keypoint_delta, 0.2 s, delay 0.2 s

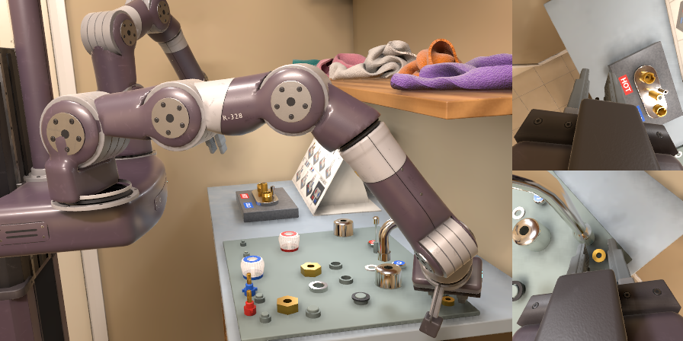R 299 393 785, 30 64 70, 92 0 -39, 30. L -131 253 1534, 20 91 37, 88 0 -47, 26. Base. Camera 423, -1 21 98, 100 6 0

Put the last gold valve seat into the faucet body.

R500500500519500491480501508 L500500500500500500500500500 B500500500
